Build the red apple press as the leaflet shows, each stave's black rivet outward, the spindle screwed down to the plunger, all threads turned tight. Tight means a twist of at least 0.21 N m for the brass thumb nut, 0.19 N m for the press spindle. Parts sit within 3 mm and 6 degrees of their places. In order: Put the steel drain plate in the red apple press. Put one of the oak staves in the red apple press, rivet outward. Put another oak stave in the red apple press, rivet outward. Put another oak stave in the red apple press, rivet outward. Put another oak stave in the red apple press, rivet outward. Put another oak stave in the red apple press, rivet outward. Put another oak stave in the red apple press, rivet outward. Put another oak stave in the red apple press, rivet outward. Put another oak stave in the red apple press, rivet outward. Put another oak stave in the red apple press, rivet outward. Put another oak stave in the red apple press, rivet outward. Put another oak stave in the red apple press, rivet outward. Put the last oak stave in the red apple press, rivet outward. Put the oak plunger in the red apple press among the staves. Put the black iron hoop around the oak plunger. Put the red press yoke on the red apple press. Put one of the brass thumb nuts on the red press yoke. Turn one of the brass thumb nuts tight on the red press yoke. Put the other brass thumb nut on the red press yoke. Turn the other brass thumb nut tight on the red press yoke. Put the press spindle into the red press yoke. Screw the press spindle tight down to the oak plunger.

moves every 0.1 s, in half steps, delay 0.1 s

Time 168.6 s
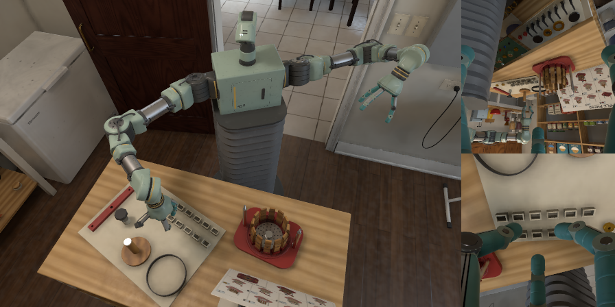C554 R425763361503600500467501594042t500471647i525515646m475514647e389704423 L633728465451582469581529449142t500582647i571459647m429459647e646716541

R331556449
R339560451497500504500
R356560458
R399546473
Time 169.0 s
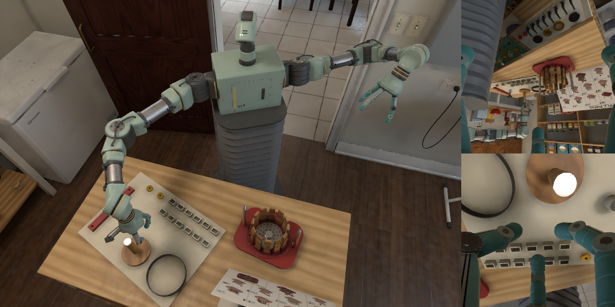C554 R398772353502600501467500594042t500471647i525515646m475514647e390708423 L633728465451582469581529449142t500582647i571459647m429459647e646716541

R444526486499500503500
hold
R496500500499500503500
hold
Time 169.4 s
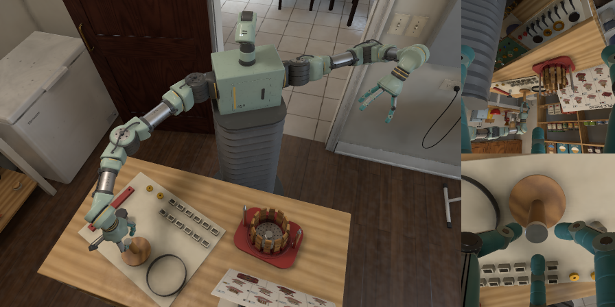C554 R386778349501600500467500594042t500471647i525515646m475514647e393711419 L632728465451582469581529449142t500582647i571459647m429459647e646716541

hold
hold
hold
R503498501
hold
